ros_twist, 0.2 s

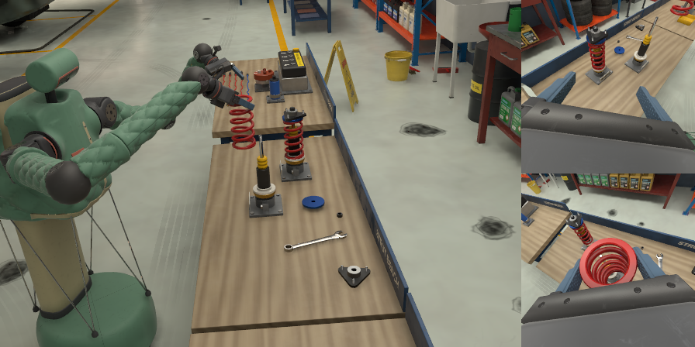R 814 5 1209, 48 66 -58, 81 -59 0, 84. L 587 526 1111, 74 -45 -50, -59 -79 -16, 110. Base. Camera 1389 -1640 1825, -27 85 -45, 96 27 -7

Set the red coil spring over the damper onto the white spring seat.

right_twist: {linear: {x: 0.051, y: 0.240, z: 0.001}, angular: {x: 0.00, y: 0.00, z: 0.57}}
right_gripper: {position: 0.072}
left_twist: {linear: {x: 0.000, y: 0.000, z: 0.000}, angular: {x: 0.00, y: 0.00, z: 0.00}}
left_gripper: {position: 0.110}
cmd_vel: {linear: {x: 0.000, y: 0.000}, angular: {z: 0.00}}
